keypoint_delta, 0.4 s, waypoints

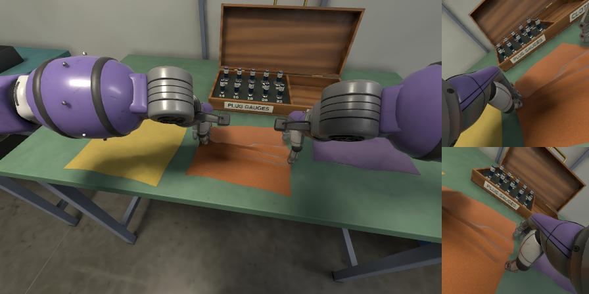R 175 347 305, 0 100 1, 16 -1 99, 61, tips 14 8 124, 22 85 126, 4 85 126, -12 85 121. L -43 348 340, 0 100 1, -16 1 -99, 0, tips 17 -37 124, 22 -51 126, 4 -46 123, -13 -47 122. Base. Head 9 49. Camera 389, 0 75 66, 100 0 0

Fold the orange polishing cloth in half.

R498501502501499503499499495t501501501i499500499m500500500r500500500 Lt502470486i496522490m501505497r500500500 B500500500
